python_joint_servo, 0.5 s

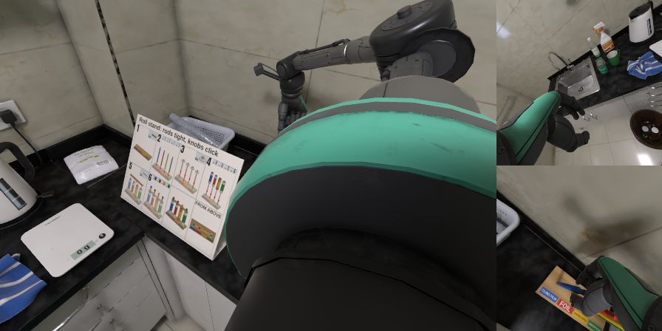R joints 24 107 -55 70 101 -60 65, 253 -745 1023, 1 34 -94, -6 -94 -34, 11, tips 15 28 124, 16 66 126, 6 43 72, -10 40 63, -21 39 58. L joints 38 91 -18 136 74 -81 54, 386 300 1181, -1 0 -100, -99 -14 1, 30, tips 15 -24 125, 24 -69 126, 6 -69 126, -10 -41 66, -21 -39 59. Torso joints 363. Base. Head -63 38. Camera 50 -77 1433, 34 -70 -63, -89 -45 2
right.servo_j([0.416, 1.872, -0.952, 1.224, 1.756, -1.045, 1.128])
right.gripper.move(0.011)
right.move_thumb(0.015, 0.028, 0.124)
right.move_index(0.016, 0.066, 0.126)
right.move_middle(0.006, 0.043, 0.072)
right.move_ring(-0.010, 0.040, 0.063)
right.move_little(-0.021, 0.039, 0.058)
left.servo_j([0.659, 1.584, -0.309, 2.369, 1.294, -1.411, 0.943])
left.gripper.move(0.030)
left.move_thumb(0.015, -0.024, 0.125)
left.move_index(0.024, -0.069, 0.126)
left.move_middle(0.006, -0.069, 0.126)
left.move_ring(-0.010, -0.041, 0.066)
left.move_little(-0.021, -0.039, 0.059)
torso.move(0.363)
base.move(0.000, 0.000, 0.000)
head.move(-1.101, 0.667)

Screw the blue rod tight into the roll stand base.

right.servo_j([0.417, 1.882, -0.967, 1.237, 1.762, -1.033, 1.135])
right.gripper.move(0.003)
right.move_thumb(0.016, 0.032, 0.125)
right.move_index(0.016, 0.057, 0.125)
right.move_middle(0.006, 0.043, 0.074)
right.move_ring(-0.010, 0.040, 0.066)
right.move_little(-0.021, 0.039, 0.060)
left.servo_j([0.659, 1.585, -0.310, 2.369, 1.295, -1.410, 0.943])
left.move_ring(-0.010, -0.041, 0.067)
left.move_little(-0.022, -0.039, 0.059)
